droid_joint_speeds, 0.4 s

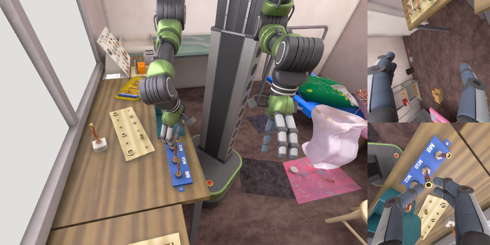R joints -36 26 50 18 -106 28, 448 91 142, 8 5 -100, 99 14 9, 19, tips 0 -19 146, 12 17 147, -12 17 146. L joints 29 -23 122 0 -94 1, 380 389 258, 62 35 -71, -61 -35 -71, 126, tips 0 75 145, 12 -74 147, -12 -74 147. Torso joints 829. Base. Camera 759 396 601, -58 -48 -65, -65 76 1

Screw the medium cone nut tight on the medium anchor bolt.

[-0.22, 0.09, -0.15, -1.17, 0.15, -1.95, 0.85, 0.000, 0.000, 0.000, 0.000, 0.000, 0.000, 0.000, 0.000, 0.000, 0.00, 0.00, 0.00, 0.00, 0.00, 0.00, 0.00, 0.000, 0.000, 0.000, 0.000, 0.000, 0.000, 0.000, 0.000, 0.000, 0.000, 0.000, 0.000, 0.000]
